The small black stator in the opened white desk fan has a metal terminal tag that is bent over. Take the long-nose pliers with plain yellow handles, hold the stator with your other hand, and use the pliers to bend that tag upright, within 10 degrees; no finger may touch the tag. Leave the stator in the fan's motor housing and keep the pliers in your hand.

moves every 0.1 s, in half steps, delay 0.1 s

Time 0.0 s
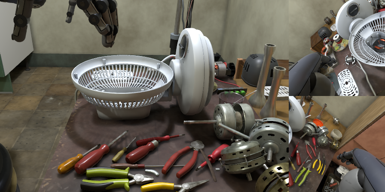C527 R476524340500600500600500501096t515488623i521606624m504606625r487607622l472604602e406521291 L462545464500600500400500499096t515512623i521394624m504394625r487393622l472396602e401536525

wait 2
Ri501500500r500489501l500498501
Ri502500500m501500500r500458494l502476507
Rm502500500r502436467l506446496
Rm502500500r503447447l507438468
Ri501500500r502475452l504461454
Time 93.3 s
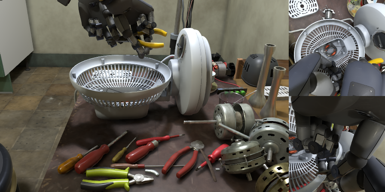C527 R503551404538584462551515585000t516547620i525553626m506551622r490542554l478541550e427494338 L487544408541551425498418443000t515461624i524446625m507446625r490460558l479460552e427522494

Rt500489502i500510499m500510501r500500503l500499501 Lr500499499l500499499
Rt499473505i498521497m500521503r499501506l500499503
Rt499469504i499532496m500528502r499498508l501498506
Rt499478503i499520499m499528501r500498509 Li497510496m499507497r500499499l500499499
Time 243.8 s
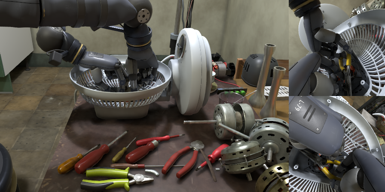C527 R499583413498593462518537591000t514534624i516554626m506544567r490540559l479540553e431520372 L486587424532595503406532493005t515462622i524443624m506441624r490459561l479459555e424530496

Rm500500497r500501498l500501498
hold
R502502499502500499500
R504498498504500494500m500501499r499501499l500501499
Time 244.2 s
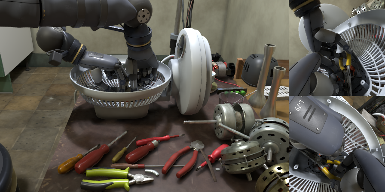C527 R499583413498593463518537591000t514534624i516554626m506544564r490541557l478541551e431520371 L486587424532595503406532493005t515462622i524443624m506441624r490459561l479459555e424530496

R504492498508502488500
R503486497510500483500
R501486497510498483500
R504484498506498482500e504484448
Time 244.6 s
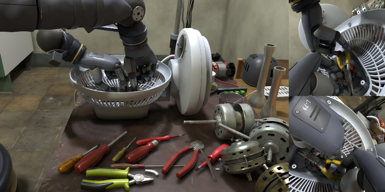C527 R500581413509594468521529593001t514534624i516554626m506545563r490542556l478542551e433519355 L486587424532595503406532493005t515462622i524443624m506441624r490459561l479459555e424530496

R506484499499498483500
R512484502493496483500
R512488503487494484500
R512486508482494484500t505518494m500501499r500501499
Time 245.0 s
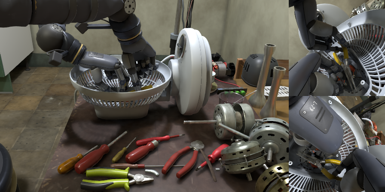C527 R502577413522591465522531593001t514534624i516554626m506545563r490542556l478542551e434515352 L486587424532595503406532493005t515462622i524443624m506441624r490459561l479459555e424530496

R512486512478496485500
R511488515476498489500
R511488515474500489500
R509492516476500491500e493498551
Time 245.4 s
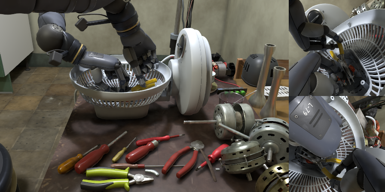C527 R505574415531581450524544586001t515534624i516554626m506546562r490543556l478542551e433512361 L486587424532595503406532493005t515462622i524443624m506441624r490459561l479459555e424530496

R508496514480500493500e493512549
R505500511484502498500e489514541
R504502509488502498500e493512535 L499520503
Le501502497
